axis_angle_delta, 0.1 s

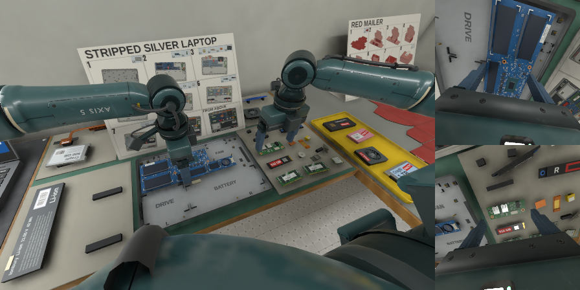R 383 -306 49, -1 0 -100, 0 -100 0, 95. L 407 -35 30, 0 0 -100, 100 1 0, 89. Base. Head -20 46. Camera 105 -27 403, 66 -24 -72, -34 -94 0

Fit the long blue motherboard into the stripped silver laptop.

right position: 0.0 0.0 0.0; rotation: 0.41 0.38 -0.83 0.1
left position: 0.0 0.1 -0.3; gripper: 7.8
base: 0.0 0.0 0.0
